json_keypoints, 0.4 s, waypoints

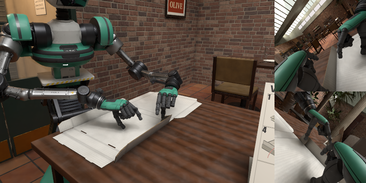R 518 107 819, 39 37 -84, 59 60 53, 45, tips 14 7 125, 15 91 125, 6 44 74, -10 40 66, -21 39 59. L 584 211 850, 30 -44 -85, -48 70 -53, 72, tips 17 12 123, 15 -105 124, 6 -44 74, -10 -40 66, -22 -39 59. Base. Camera 1142 -277 1182, -79 53 -30, 56 83 0
{"right": {"points": [472.0, 62.8, 920.2, 499.0, 87.7, 801.4, 537.6, 126.7, 836.2], "thumb": [14.4, 7.2, 124.7], "index": [15.0, 90.9, 125.5], "middle": [6.1, 43.5, 74.2], "ring": [-9.6, 40.2, 65.8], "little": [-21.1, 39.2, 59.3]}, "left": {"points": [547.8, 263.1, 951.8, 561.8, 243.1, 825.7, 605.4, 178.7, 874.0], "thumb": [16.8, 12.1, 123.1], "index": [14.8, -105.2, 123.6], "middle": [6.2, -43.7, 74.0], "ring": [-9.7, -39.8, 65.9], "little": [-21.5, -39.0, 59.4]}, "base": [0.0, 0.0, 0.000]}

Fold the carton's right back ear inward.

{"right": {"points": [472.7, 63.0, 903.8, 495.3, 83.6, 780.4, 545.2, 133.3, 826.5], "thumb": [19.5, -11.5, 122.7], "middle": [6.1, 43.5, 74.3], "ring": [-9.6, 40.1, 65.8], "little": [-20.9, 39.1, 59.9]}, "left": {"points": [524.6, 256.3, 992.1, 539.1, 234.8, 866.6, 581.1, 171.4, 914.5], "thumb": [15.3, 10.6, 123.1], "index": [14.8, -104.6, 123.7], "middle": [6.2, -43.7, 74.1], "ring": [-9.7, -39.8, 66.0], "little": [-21.3, -38.9, 59.1]}, "base": [-0.1, 0.0, 0.000]}
